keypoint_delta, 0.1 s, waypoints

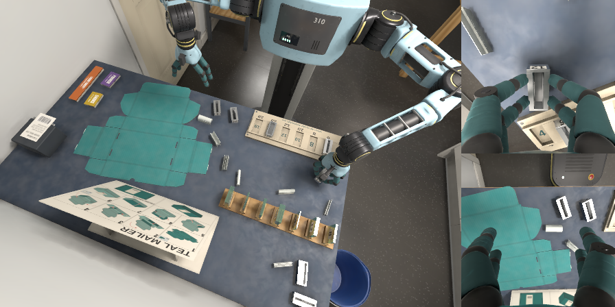R -133 629 628, 0 100 0, 94 0 -35, 112, tips 19 -66 131, 19 66 131, -19 66 131, -19 -66 131. L 368 783 295, 0 100 0, -67 0 74, 24, tips 19 20 130, 19 -20 130, -19 -19 131, -19 21 130. Base. Camera 830, 2 90 43, 100 -2 0

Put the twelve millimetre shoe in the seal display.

R499500501501500499501500499i500500500m500500500r500500500 L475487535509501487493501512t500482493i500527488m500528487r500474488 B500500500
